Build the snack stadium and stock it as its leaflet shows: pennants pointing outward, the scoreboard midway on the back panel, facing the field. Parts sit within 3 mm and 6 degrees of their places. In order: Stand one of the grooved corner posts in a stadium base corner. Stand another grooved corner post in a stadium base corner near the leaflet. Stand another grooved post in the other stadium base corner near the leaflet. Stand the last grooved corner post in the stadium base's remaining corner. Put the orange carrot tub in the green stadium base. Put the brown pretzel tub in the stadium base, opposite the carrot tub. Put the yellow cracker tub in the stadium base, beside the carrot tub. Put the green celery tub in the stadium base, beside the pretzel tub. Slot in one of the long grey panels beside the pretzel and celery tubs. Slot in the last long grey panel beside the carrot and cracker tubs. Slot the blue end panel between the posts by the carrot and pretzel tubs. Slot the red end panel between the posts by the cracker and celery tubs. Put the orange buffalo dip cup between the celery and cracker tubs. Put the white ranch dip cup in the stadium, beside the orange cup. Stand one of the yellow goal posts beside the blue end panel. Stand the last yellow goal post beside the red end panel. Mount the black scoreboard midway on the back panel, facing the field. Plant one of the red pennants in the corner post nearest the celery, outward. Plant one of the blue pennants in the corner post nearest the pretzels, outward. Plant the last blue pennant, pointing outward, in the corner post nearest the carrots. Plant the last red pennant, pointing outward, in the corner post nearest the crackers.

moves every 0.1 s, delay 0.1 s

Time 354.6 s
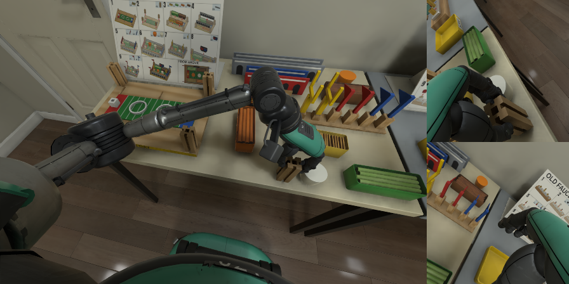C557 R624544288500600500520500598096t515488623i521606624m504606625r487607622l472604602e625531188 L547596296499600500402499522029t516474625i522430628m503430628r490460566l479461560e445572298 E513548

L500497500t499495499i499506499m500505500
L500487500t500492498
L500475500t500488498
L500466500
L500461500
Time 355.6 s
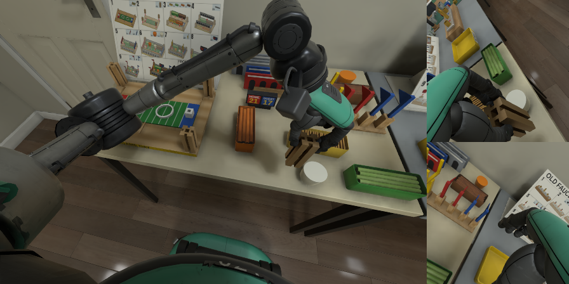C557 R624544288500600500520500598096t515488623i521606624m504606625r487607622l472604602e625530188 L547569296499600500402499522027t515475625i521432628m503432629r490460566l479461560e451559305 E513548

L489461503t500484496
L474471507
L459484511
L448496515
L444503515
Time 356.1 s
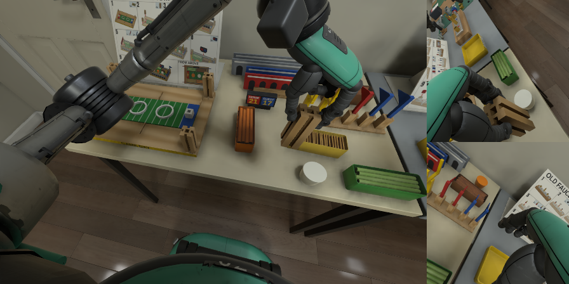C557 R624545288500600500520500598096t515488623i521606624m504606625r487607622l472604602e625531188 L537555299499600500402499522027t515472625i522430628m503430630r490460566l479461560e446555307 E513548

L444506515
L444507515
L444508516
L443508516
L443508516499499501500
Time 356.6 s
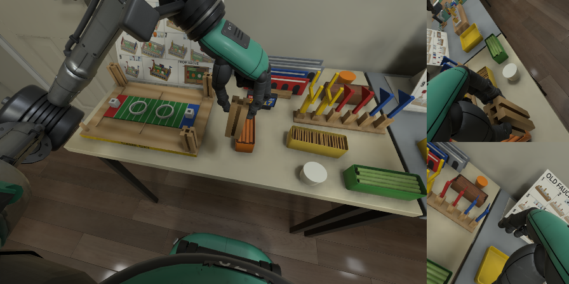C557 R624545288500600500520500598096t515488623i521606624m504606625r487607622l472604602e625531188 L509557306500600500402500522027t515472625i522430628m503430630r490460566l479461560e421559299 E513548

L443507515
L444507515
L444507515
L443508516500500501500
L443508515
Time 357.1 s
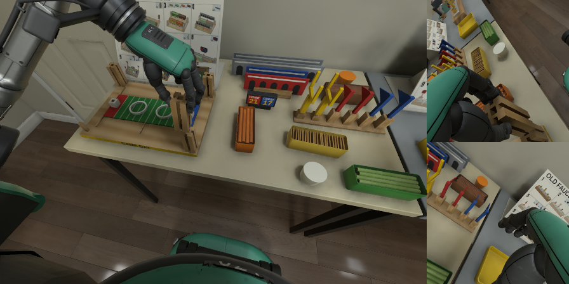C557 R624545288500600500520500598096t515488623i521606624m504606625r487607622l472604602e625531188 L481561314500600499402500521027t515472625i522430628m503430630r490460566l479461560e399557284 E513548

L443508515e469477467
L443508515
L443507516
L443507515
L443507515
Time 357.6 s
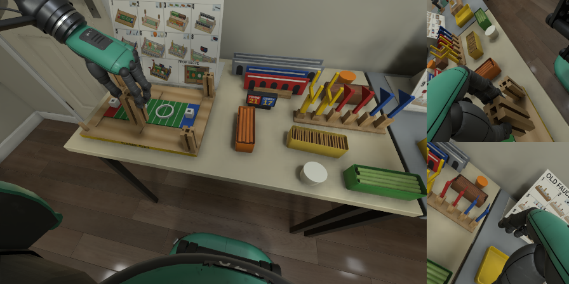C557 R624544288500600500520500598096t515488623i521606624m504606625r487607622l472604602e626531188 L449564322500600500402500521027t515472625i522430628m503430630r490460566l479461560e382542265 E513548

L443507514e493491485
L444507514500499501500e498506492
L444508514
L444508515
L444508515
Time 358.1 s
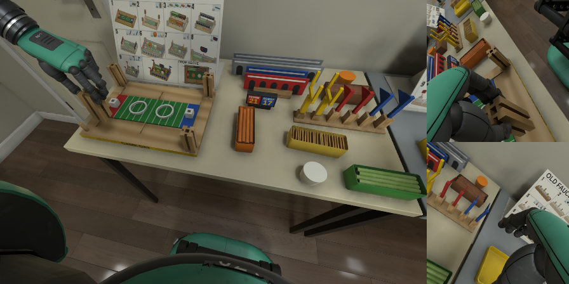C557 R624545288500600500520500598096t515488623i521606624m504606625r487607622l472604602e626531188 L424567329500600500402500520027t515472625i522430628m503430630r490460566l479461560e380542261 E513548

L444507515
L447508513
L462513509
L480520505
L492516502
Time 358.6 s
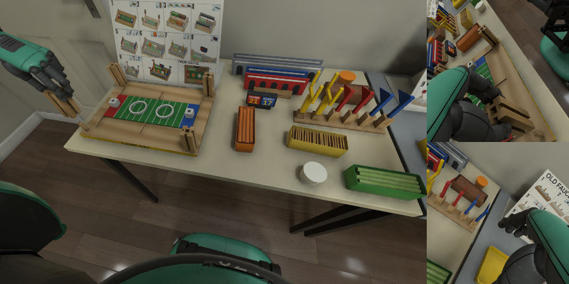C557 R624544288500600500520500598096t515488623i521606624m504606625r487607622l472604602e626531188 L398572336500600500402500520026t515472625i522430628m503430630r490460566l479461560e381540264 E513548

hold
hold
hold
L498503499501501497500
L496507498502501493500
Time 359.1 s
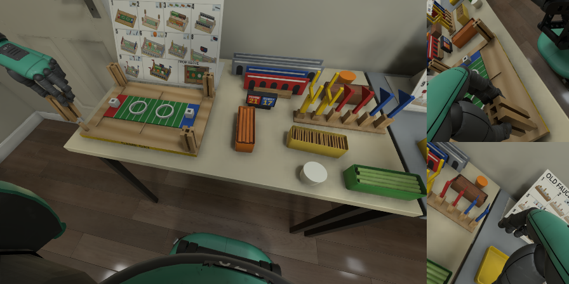C557 R624544288500600500520500598096t515488623i521606624m504606625r487607622l472604602e625531188 L396576336499600500402499520026t515472625i522430628m503430630r490460566l479461560e381541264 E513548

L495508497502501492500
L496507498502500494500
L499506499
L500506499500500499500
hold
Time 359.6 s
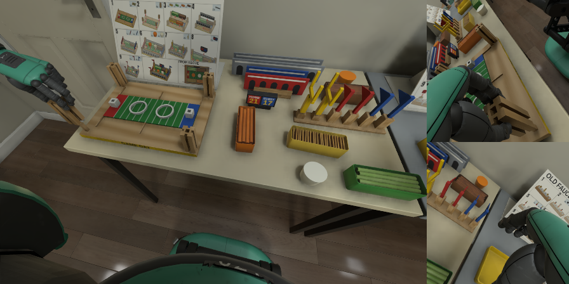C557 R624544288500600500520500598096t515488623i521606624m504606625r487607622l472604602e626531188 L395579336509600503403508521026t515472625i522430628m503430630r490460566l479461560e381542263 E513548

L500501500
hold
hold
L500502500
L500505500
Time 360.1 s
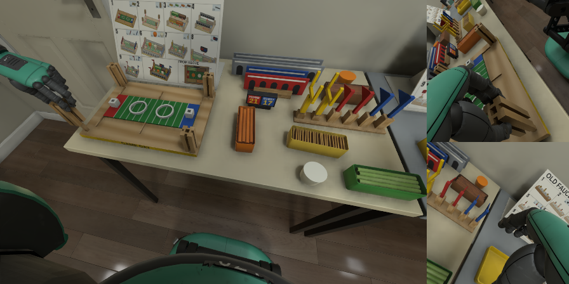C557 R624544288500600500520500598096t515488623i521606624m504606625r487607622l472604602e626531188 L395580336509600503403509522026t515472625i522430628m503430630r490460566l479461560e381542263 E513548

L500508500501501500500
L500510500
L500513500
L500517500
L500518499
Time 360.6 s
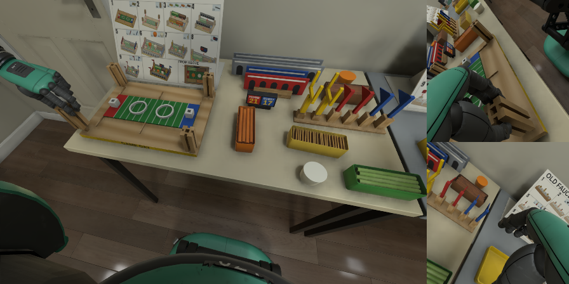C557 R624544288500600500520500598096t515488623i521606624m504606625r487607622l472604602e626531188 L395587336509599503403508522026t515472625i522430628m503430630r490460566l479461560e381545263 E513548

L501517499
L500510500
hold
Lt499499500
hold
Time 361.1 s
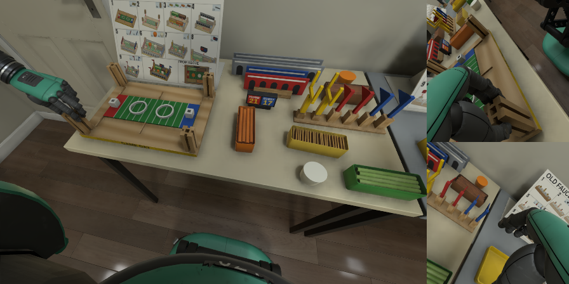C557 R624544288500600500520500598096t515488623i521606624m504606625r487607622l472604602e625531188 L395591336510599504403508522027t515472625i522430628m503430630r490460566l479461560e382546263 E513548

Li500505499m500504499
L500501500t500498499i500501500m500501500
Li500498500m500498500
Lt500499499i500497500m500497500
Lt500501500i499497500m500497500
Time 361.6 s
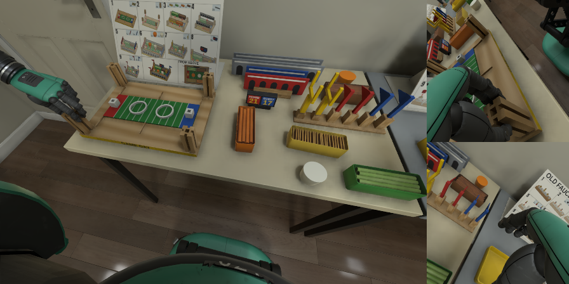C557 R624544288500600500520500598096t515488623i521606624m504606625r487607622l472604602e625531188 L395591336509599504403508522029t514474624i522430628m503430630r490460566l479461560e382546263 E513548

L500499500t500502500i499497500m500497500e499496500
L500496500t500505500i499495499m500495499
L500490500t501510500i501492498m502493497
L501484500t501514500i502491497m502491496
L500477500t501510500i502494498m503494497
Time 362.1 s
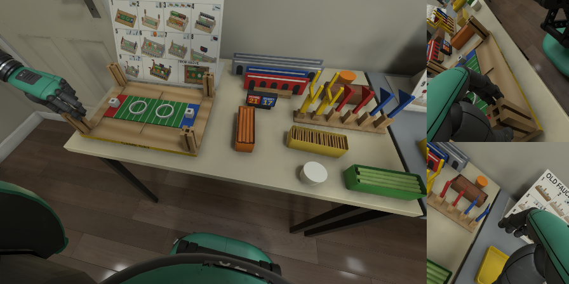C557 R624544288500600500520500598096t515488623i521606624m504606625r487607622l472604602e626531188 L395588336509599504403508522047t515483625i522421626m504421627r490460566l479461560e381544262 E513548

L500472500t500504500i502498499m502497498
L500474500m501500499
L500480500i501501500m501501500
L500489500
hold
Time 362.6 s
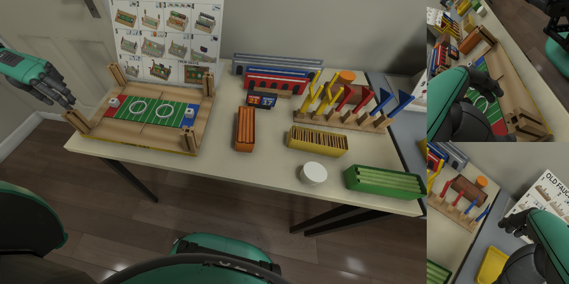C557 R624544288500600500520500598096t515488623i521606624m504606625r487607622l472604602e625531188 L395577336509599504403508522053t515487624i524419625m506419625r490460566l479461560e381541263 E513548

hold
hold
B500498500
B501491500
B502480500
L503498500 B504469500
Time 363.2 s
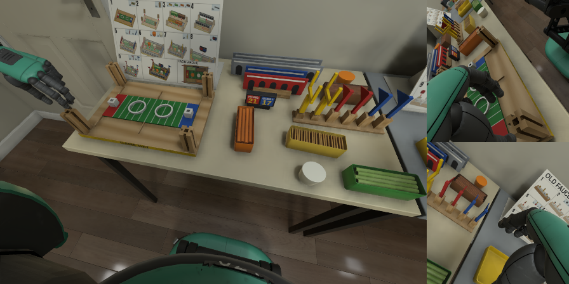C557 R624544288501600500520500598096t515488623i521606624m504606625r487607622l472604602e626531188 L395578336510599503403509522053t515487624i524419625m507419626r490460566l479461560e381541263 E513548

B505459500
B506450501
B506443501
B507438501
B507434500
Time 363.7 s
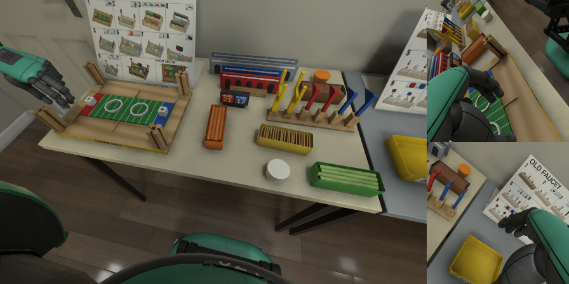C557 R624544288501600500520500598096t515488623i521606624m504606625r487607622l472604602e623531188 L395577336510599503403509522053t515487624i524419625m507419626r490460566l479461560e378541263 E513548

B507432500
B507433500
B507436501
B507440501
B506445500
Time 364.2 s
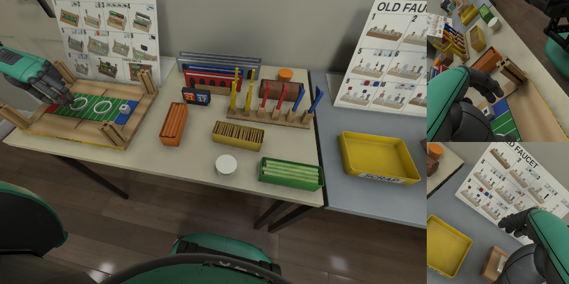C557 R624545288500600500520500598096t515488623i521606624m504606625r487607622l472604602e625531188 L395577336509600504403508522053t515487624i524419625m507419626r490460566l479461560e380541263 E513548

B505453500
B504463500
B503473500
B502483500
hold
